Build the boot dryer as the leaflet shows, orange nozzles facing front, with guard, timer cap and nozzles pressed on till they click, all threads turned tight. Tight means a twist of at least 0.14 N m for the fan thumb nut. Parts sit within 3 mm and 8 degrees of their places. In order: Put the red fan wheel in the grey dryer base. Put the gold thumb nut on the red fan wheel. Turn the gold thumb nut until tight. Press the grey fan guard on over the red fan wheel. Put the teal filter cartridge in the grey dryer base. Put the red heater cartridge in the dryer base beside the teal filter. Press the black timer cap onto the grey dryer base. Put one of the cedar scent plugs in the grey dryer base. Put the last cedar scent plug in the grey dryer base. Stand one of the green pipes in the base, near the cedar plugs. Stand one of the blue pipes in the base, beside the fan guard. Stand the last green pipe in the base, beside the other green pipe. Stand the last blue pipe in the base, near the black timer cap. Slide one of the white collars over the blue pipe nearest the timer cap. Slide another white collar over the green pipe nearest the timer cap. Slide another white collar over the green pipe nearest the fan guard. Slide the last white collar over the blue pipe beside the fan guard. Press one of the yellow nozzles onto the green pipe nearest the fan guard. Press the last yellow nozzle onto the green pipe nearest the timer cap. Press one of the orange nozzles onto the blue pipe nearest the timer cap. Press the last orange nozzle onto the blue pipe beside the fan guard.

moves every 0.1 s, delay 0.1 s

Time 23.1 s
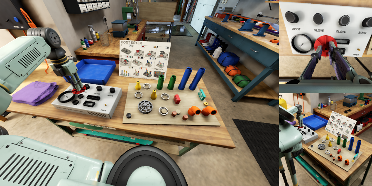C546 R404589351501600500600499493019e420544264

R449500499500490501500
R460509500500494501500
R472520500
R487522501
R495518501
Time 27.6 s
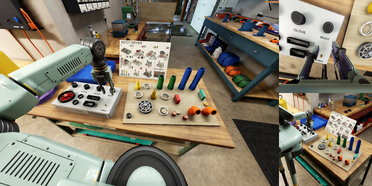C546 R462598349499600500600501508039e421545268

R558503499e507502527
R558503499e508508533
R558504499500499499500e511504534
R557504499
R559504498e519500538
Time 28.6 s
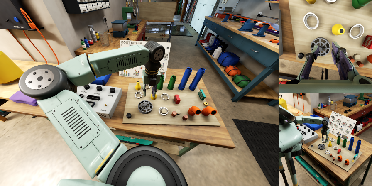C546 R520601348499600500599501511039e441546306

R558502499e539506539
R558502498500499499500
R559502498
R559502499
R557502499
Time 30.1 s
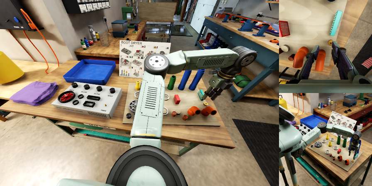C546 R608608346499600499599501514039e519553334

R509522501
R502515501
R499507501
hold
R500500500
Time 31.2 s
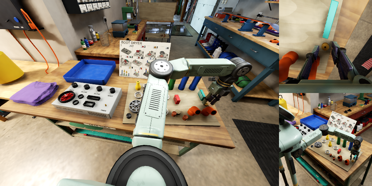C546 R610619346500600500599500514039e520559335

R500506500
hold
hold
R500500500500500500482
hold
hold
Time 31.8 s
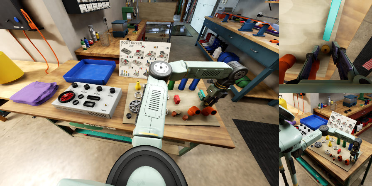C546 R610622346500600500599500514037e520559335

hold
hold
hold
R500499500
R500492500
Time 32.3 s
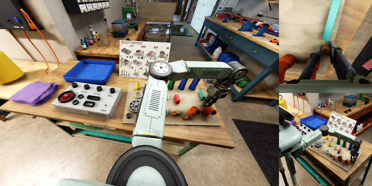C546 R610622346500600500599500514023e520559335

R500482500
R498468500
R494457500
R482454500500497500500
R469458501500495500500
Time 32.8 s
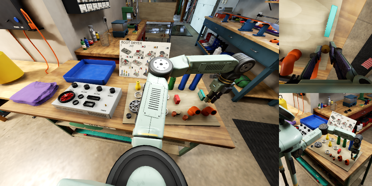C546 R608607346500600500599500514023e517551333

R456472501500490500500
R447484502500486500500
R443494502499483500500e445494497
R442497502499481501500
R442499501499480501500
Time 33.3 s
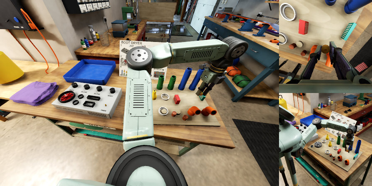C546 R583596346501600500593499536023e491544331

R443498501500480501500e447496487
R444498501500480500500e449511490
R447499502499480500500e453513488
R449500502499480501500e456505483
R450499501499481501500
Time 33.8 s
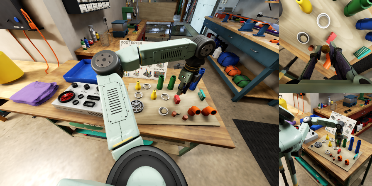C546 R552595347501600501572499569023e465546324

R450498501499480501500
R452499502499480500500
R453499501500481500500
R453499501500481501500
R453498501500480501500e470501472
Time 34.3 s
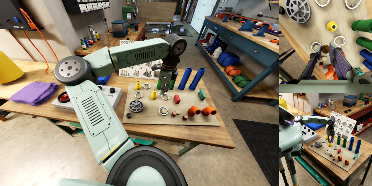C546 R526594347500600500543499590023e445545309

R453498501499480500500
R454498501499481500500
R454499502500480501500
R455499501500480501500
R454499501500480500500
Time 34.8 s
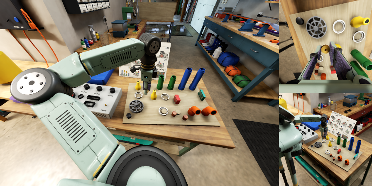C546 R502594348500600500508500600023e431545293

R455498501500481500500
R455498502500481501500e485502472
R455498501500481501500
R454499501500480500500
R454498501500480500500
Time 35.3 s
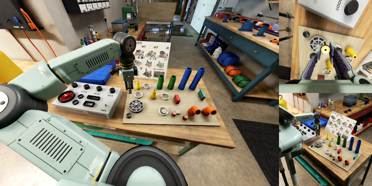C546 R478593348501600500473500596023e423546278

R453498501499480501500
R453498501499481501500
R453499501500481500500
R452499501500481500500e497495480
R450498501500480501500
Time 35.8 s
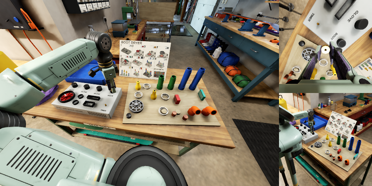C546 R453592349501600500441501581023e420545266

R450497501500480501500
R450498501500481501500
R448499502500481501500
R446498502500480501500
R444498501500480500500
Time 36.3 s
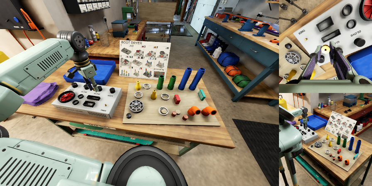C546 R429591350500600500419500558023e420544261

R443498501501481500500
R442499501501482501500
R444498502500483501500e500506511
R445498502500486501500
R447501502500489501500
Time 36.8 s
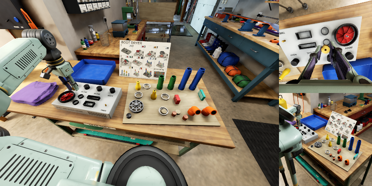C546 R399590350501600500404501528023e420546265

R457510502500494501500
R472520502
R485523502
R495519501
R500510500
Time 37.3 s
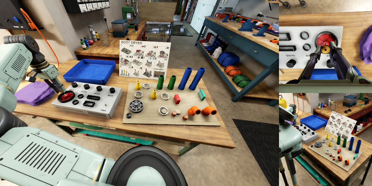C546 R383598350501600500402501520023e419551269

hold
R500500501
hold
hold
R501502500
R501504500
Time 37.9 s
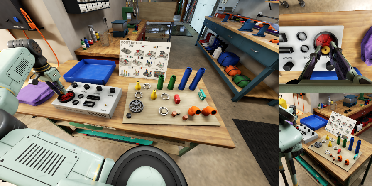C546 R383599351500600500402500521023e419552269

R500506500
R500507500
R500508500
R500508500500503500500
R500505501500521500500
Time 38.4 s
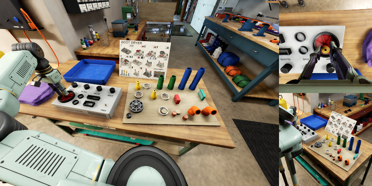C546 R383603351500600500402500522023e418553268

R500502501501542500500
R500501501501552500500
R500501501500554500500
R501501501500555500500
R501501501500555500500
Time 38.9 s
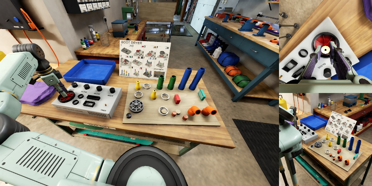C546 R382603351500600500463500593023e417555268

R501501501500554500500
R501501501500554499500
R501502501500555499500
R501502501500555500500
R501502500500555500500
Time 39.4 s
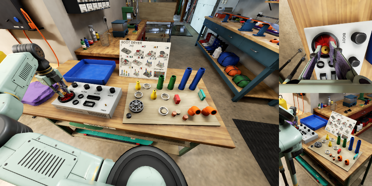C546 R382603351499600500556500583023e417557269

R501502500500555499500
R501502500500555499500
R501502500500555500500
R501502500500555500500
R501502500500555500500
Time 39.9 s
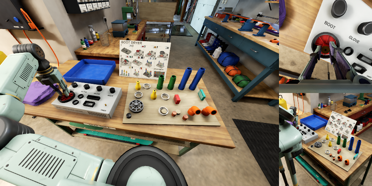C546 R382603351499600500600501499023e416559269

R501502500500554499500
R501502500500554499500
R500502500500555500500
R500502500500555500500
R500502500500555500500
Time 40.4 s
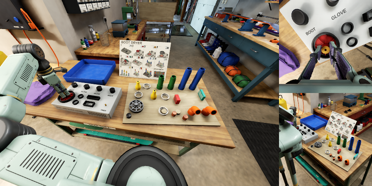C546 R383603351500600500555500417023e416560269

R500502500500555500500
R500502500500554500500
R500502500500554500500
R500502500500555500500
R500502500500556500500
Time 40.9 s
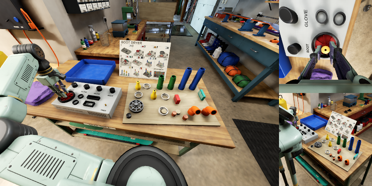C546 R383603351500600500462500408023e416561269

R500502500500554500500
R500502501500552500500
R500502501500534500500
R500502501500514500500
hold
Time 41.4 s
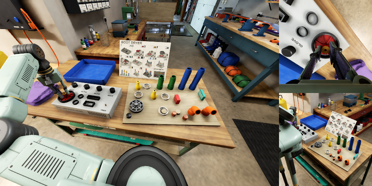C546 R383603351500600500417500445023e416562269

hold
R500502501500477500508
R500502501500454500500
R500501500500444500500
R500499500500444500500
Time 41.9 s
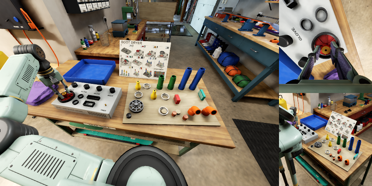C546 R383604351500600500455500411031e416561269

R500499500500443500500e500501499
R500500500500443500500
R500500500500444500500
R499500500500443500500
R500500500500442500500
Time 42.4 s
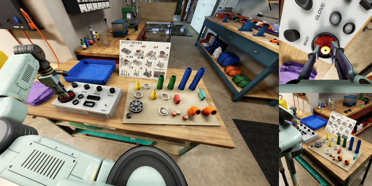C546 R383604351500600500553500415031e416561269

R500500500500443500500
R500500500500443500500
R500500500500443500500
R500500500500443500500
R500500500500443500500
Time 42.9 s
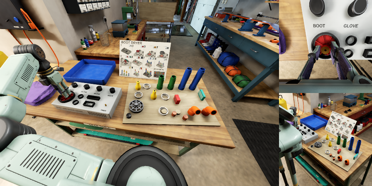C546 R383604351500600500600500502031e416559269

R500500500500443500500
R500500500500442500500
R500500500500442500500
R500500500500443500500
R500500500500443500500
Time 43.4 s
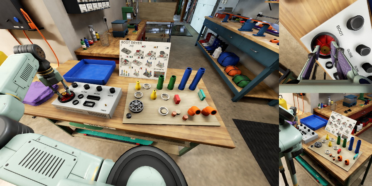C546 R383604351500600500550500587031e417558269

R500500499500444500500e500499499
R500500499500443500500
R500500500500443500500
R500500500500442500500
R500500500500444500500
